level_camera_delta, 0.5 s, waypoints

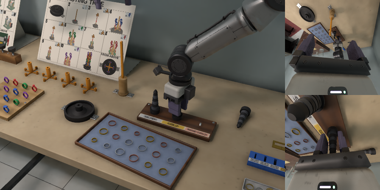R 117 608 799, 1 100 0, 63 0 77, 31. L -98 350 1042, 10 96 -25, 92 0 38, 94. Base. Camera 670, 0 57 82, 100 0 0

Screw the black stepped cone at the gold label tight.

R499500501500500500469 L500500500 B500500500
